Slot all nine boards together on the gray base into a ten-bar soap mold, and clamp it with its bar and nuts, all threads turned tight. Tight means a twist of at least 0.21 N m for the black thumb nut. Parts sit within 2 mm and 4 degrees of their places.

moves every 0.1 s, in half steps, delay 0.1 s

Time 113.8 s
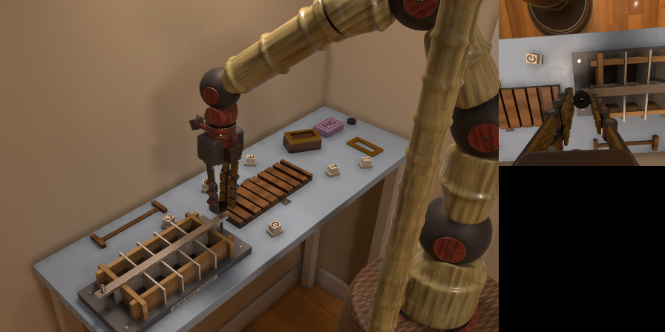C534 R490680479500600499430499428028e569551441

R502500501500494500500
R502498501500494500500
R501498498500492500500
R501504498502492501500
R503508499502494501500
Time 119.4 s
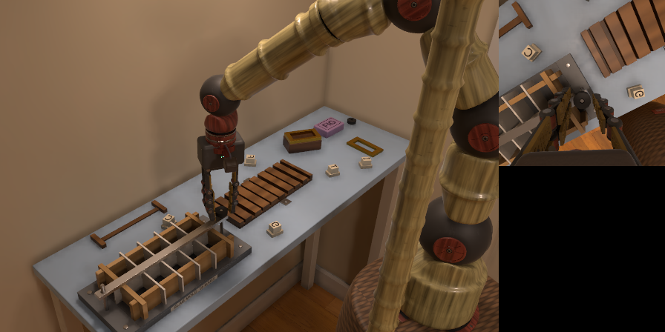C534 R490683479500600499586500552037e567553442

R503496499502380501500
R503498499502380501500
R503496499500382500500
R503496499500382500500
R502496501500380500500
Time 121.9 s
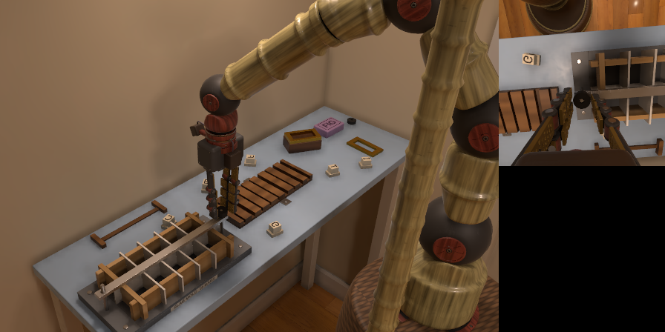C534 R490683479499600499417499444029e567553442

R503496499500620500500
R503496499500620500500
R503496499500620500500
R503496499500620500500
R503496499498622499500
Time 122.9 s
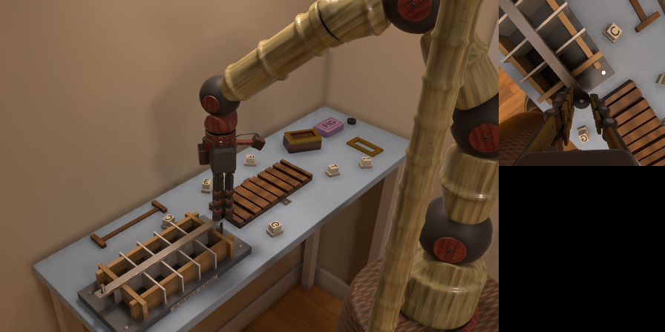C534 R490683479500600500502500600028e567553442

R503496499500620500500
R503496499500622500500
R503496499499622502500
R503496499499620502500
R503496499500620500500
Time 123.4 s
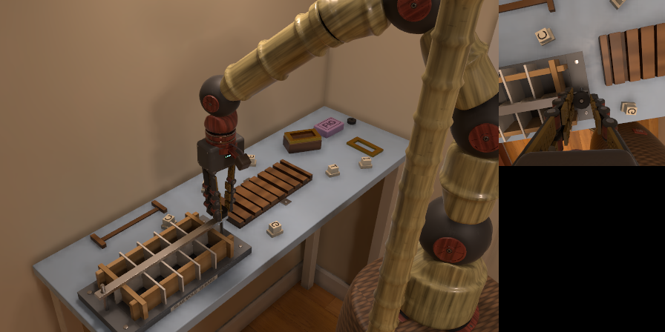C534 R490683479500600500590500543028e567553442

R503496499499620502500
R503496499499620502500
R503496499500620500500
R503496499500620500500
R503496499500620500500
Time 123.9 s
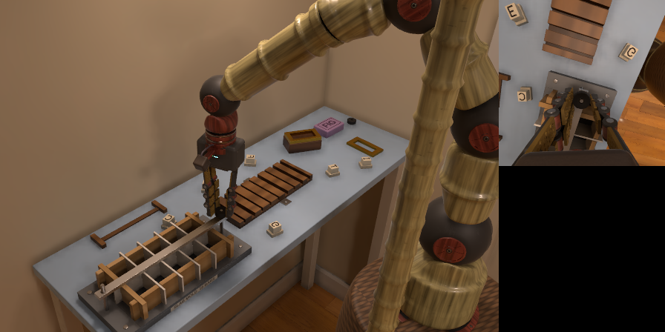C534 R490683479500600500580500440028e567553442

R502496501500622500500
R502496501500622500500
R503496499500612500500
R503496499500572500500
hold
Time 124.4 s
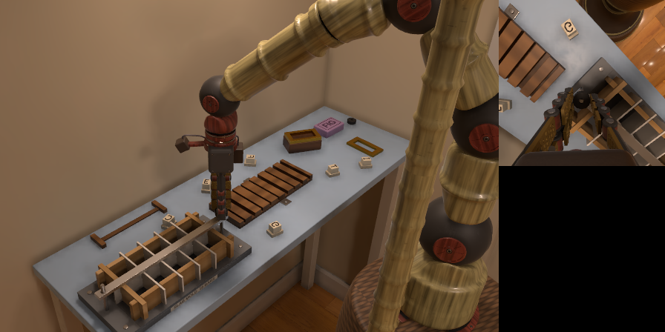C534 R490683479500600500489500401028e567553442

hold
hold
R503496499500498500510
R503496499500496500509
R503496499500490500500
R503496499500476500500
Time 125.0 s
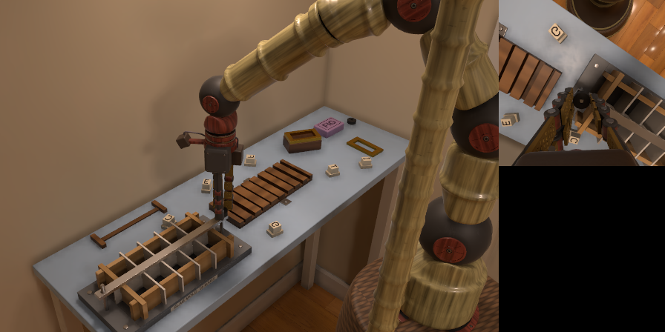C534 R490683479500600500486500401028e567553442

R503496499500440500500
R503496499500404500500
R503496499500384500500
R503496499500380500500
R503496499500380500500
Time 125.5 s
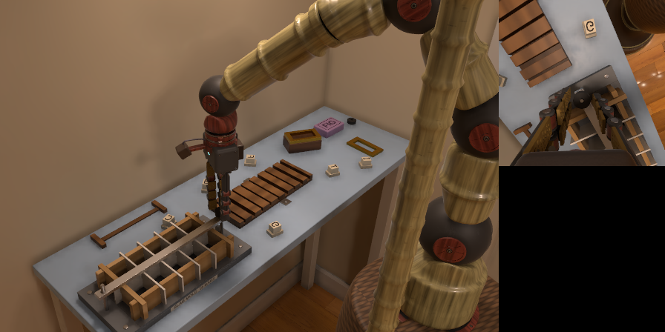C534 R490683479500600500555500417037e567553442

R503498499500380500500
R503498499499380502500
R503496499500382500500
R504496500500382500500
R503496499500380500500
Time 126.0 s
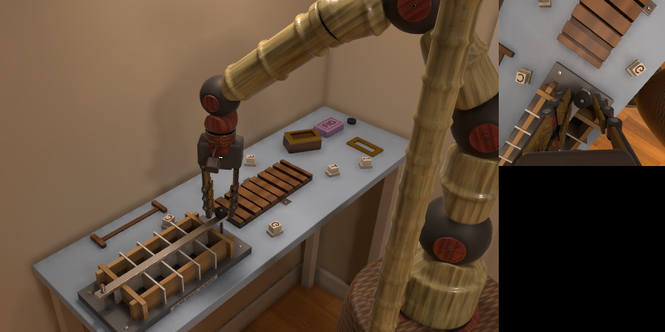C534 R490683479500600500599500510037e567553442

R503498499500380500500
R503496499502380501500
R503496499502380501500
R503496499500380500500
R503498499500380500500
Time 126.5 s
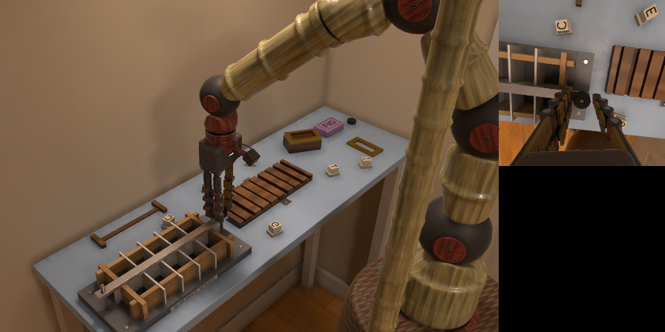C534 R490683479500600500536500593037e567553442

R503498499500382500500
R503496499500382500500
R503496499502380501500
R503496499502380501500
R503496499500380500500
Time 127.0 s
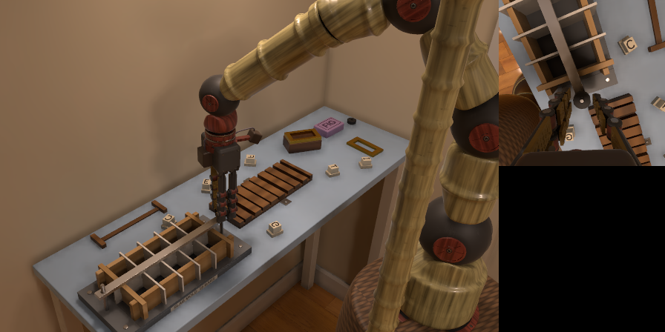C534 R490683479500600500434500575037e568553442

R503496499500380500500
R503498499500380500500
R503498499500382500500
R503496499499382502500
R503496499501380503500
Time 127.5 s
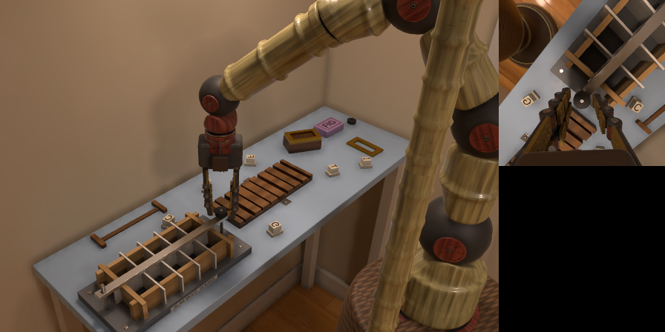C534 R490683479500600499403500477037e567553442

R503496499502388501500
R503498499500428500500
R503498499
R503496499500496500500
hold
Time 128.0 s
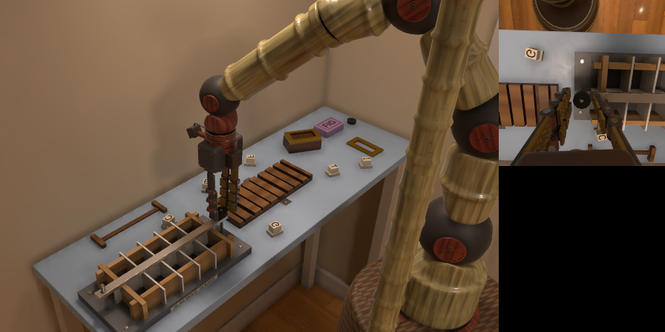C534 R490683479500600499437499423037e567553442

R503496499500500500463
R503498499500502500500
R503498499500506500500
R503496499500508500500
R503496499500516500500
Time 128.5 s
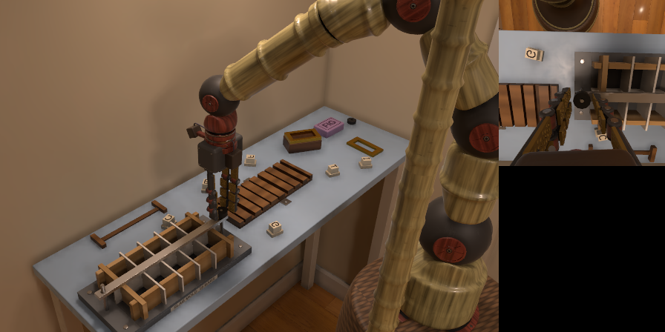C534 R490683479500600499435500424037e567553442

R503496499502554501500
R503496499502594501500
R504496500499616502500
R504496500497620501500
R504498500500620500500
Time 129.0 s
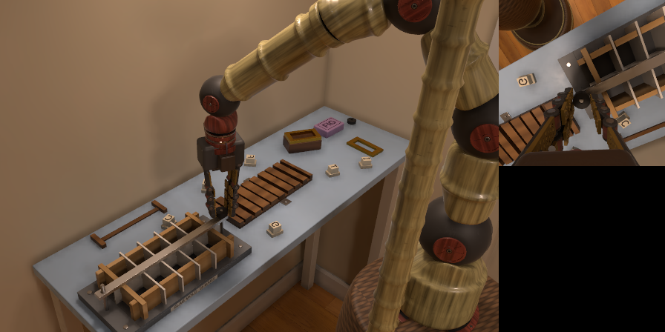C534 R490683479499600500401499484028e568553442

R504498500500620500500
R503498499500620500500
R503498499498622499500
R503498499498622499500
R503498499498620499500
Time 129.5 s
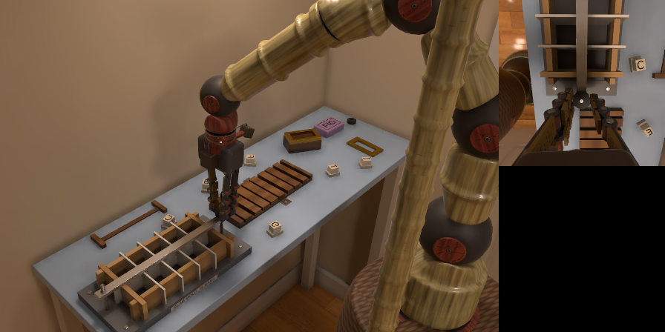C534 R490683479500600500441500581028e567553442

R504498497498620499500
R504498497498620499500
R504498497500620500500
R503498499499620502500
R503498499499622502500
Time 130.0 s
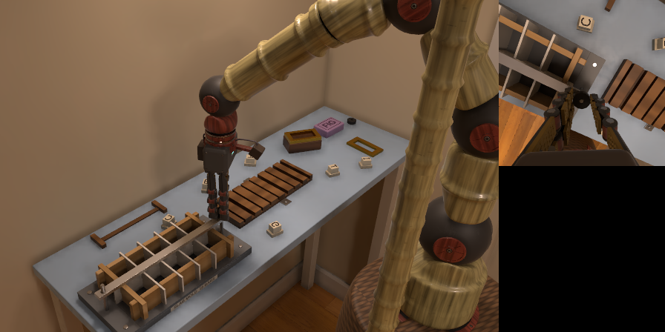C534 R490683479500600500544500590028e567553442

R503498499499622502500
R503498499497620501500
R503498499497620501500
R503498499499620502500
R503498499500620500500
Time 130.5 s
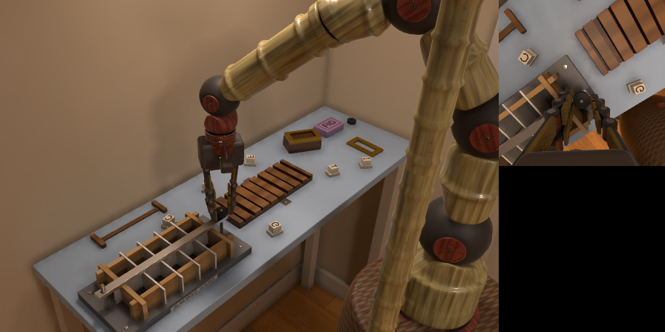C534 R490684479500600499600500501028e567553442

R503498499500620500500
R503498499500620500500
R503498499500620500500
R503498499500622500500
R503498499500622500500
